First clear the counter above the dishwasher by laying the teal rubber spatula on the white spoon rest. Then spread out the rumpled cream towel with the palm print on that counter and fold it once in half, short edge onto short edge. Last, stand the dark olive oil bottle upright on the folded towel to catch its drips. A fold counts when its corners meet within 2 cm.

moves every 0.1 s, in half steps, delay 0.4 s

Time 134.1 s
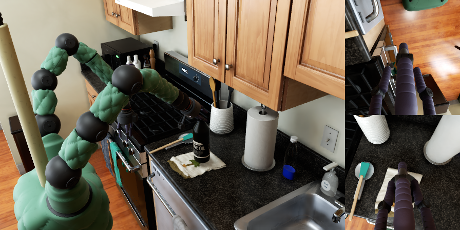C529 R524691578553569549585464461037e454600484 L425726597490599495433490427051e376597587

hold
hold
hold
R496492493
hold
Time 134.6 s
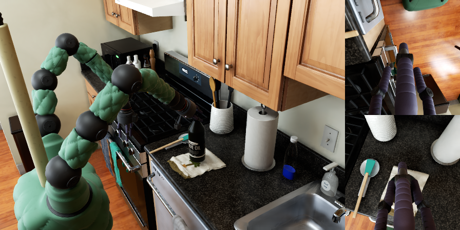C529 R520693581551569551586464464037e454600486 L425726597490599495433490427051e376597587

hold
hold
R496498493
R496504493
R495512494
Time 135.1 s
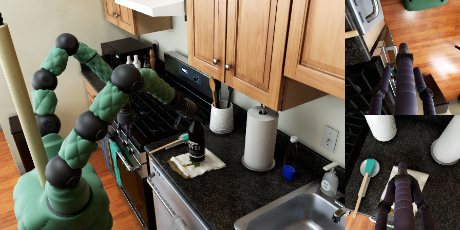C529 R520693581551569551586464464037e454600486 L425726597491599495433490427051e376597587

R495518494
R495522494
R496520493
R496512493
R496506493
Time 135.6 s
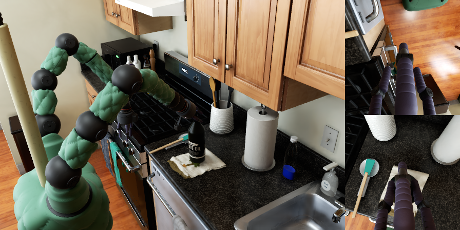C529 R520694581551569551586464464037e454601486 L425726597491599495433490427051e376597587

hold
hold
hold
hold
hold
